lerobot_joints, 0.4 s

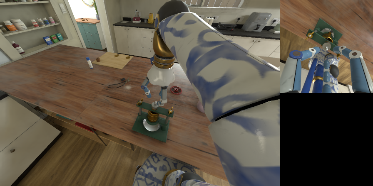R joints 17 -13 46 89 10 100 118, 287 204 263, -1 1 -100, 3 -100 -1, 43, tips 0 -30 146, 26 15 146, -25 15 146. Torso joints 421. Base. Head 20 46. Camera 16 179 557, 65 24 -72, 34 -94 0
{"j1.pos": 17.1, "j2.pos": -12.6, "j3.pos": 46.4, "j4.pos": 89.1, "j5.pos": 9.8, "j6.pos": 99.8, "j7.pos": 118.4, "grip.pos": 30, "thumb_x.pos": 0.0, "thumb_y.pos": -29.5, "thumb_z.pos": 146.3, "index_x.pos": 26.0, "index_y.pos": 14.5, "index_z.pos": 146.4, "middle_x.pos": -25.3, "middle_y.pos": 15.3, "middle_z.pos": 146.2, "t1.pos": 421.0, "forward.pos": 0.0, "left.pos": 0.0, "turn_left.pos": 0.0, "pan.pos": 20.0, "tilt.pos": 45.8}

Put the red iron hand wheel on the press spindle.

{"j1.pos": 17.3, "j2.pos": -7.1, "j3.pos": 47.8, "j4.pos": 81.5, "j5.pos": 6.2, "j6.pos": 102.3, "j7.pos": 116.9, "grip.pos": 25, "thumb_x.pos": 0.0, "thumb_y.pos": -28.5, "thumb_z.pos": 146.3, "index_x.pos": 23.9, "index_y.pos": 13.6, "index_z.pos": 146.4, "middle_x.pos": -24.4, "middle_y.pos": 14.2, "middle_z.pos": 146.2, "t1.pos": 420.9, "forward.pos": 0.0, "left.pos": 0.0, "turn_left.pos": 0.0, "pan.pos": 20.0, "tilt.pos": 45.8}
